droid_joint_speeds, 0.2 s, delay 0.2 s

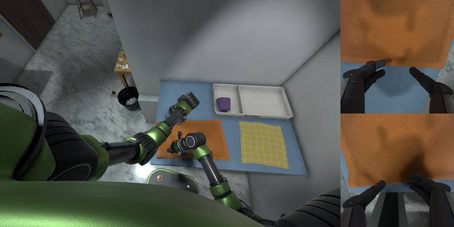R joints -38 -14 104 37 -77 107, 292 20 65, 0 -1 -100, 28 -96 1, 50, tips 0 -34 146, 12 33 147, -12 33 147. L joints -25 15 72 -30 -112 -54, 491 83 63, 0 -2 -100, -28 96 -2, 50, tips 0 34 145, 12 -33 146, -12 -33 146. Torso joints 735. Base. Head 15 63. Camera 94 16 941, 44 12 -89, 26 -97 0

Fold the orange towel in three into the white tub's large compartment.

[0.00, 0.05, -0.27, 0.04, 0.17, -0.14, 0.61, 0.000, 0.000, 0.000, 0.000, 0.000, 0.000, 0.000, 0.000, 0.000, -0.04, 0.05, -0.29, 0.02, 0.16, 0.21, 0.60, 0.000, 0.000, 0.000, 0.000, 0.000, 0.000, 0.000, 0.000, 0.000, 0.000, 0.000, 0.000, 0.00, 0.00, 0.00]
